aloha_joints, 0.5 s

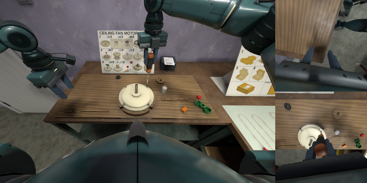R joints 108 17 -94 75 107 -96 45, 510 -58 231, -1 0 -100, 22 -98 0, 29. L joints 131 69 -123 121 105 -88 -42, 372 301 173, 1 -1 -100, -100 0 -1, 46. Torso joints 386. Base. Head 0 48. Camera 110 0 462, 67 0 -75, 0 -100 0
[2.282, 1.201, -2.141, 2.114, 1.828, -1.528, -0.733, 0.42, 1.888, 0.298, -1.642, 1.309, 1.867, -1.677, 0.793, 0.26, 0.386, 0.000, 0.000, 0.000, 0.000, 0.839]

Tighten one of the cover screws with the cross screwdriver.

[2.280, 1.201, -2.142, 2.115, 1.825, -1.526, -0.733, 0.42, 1.871, 0.371, -1.543, 1.509, 1.841, -1.724, -0.126, 0.01, 0.387, 0.000, 0.000, 0.000, -0.002, 0.837]
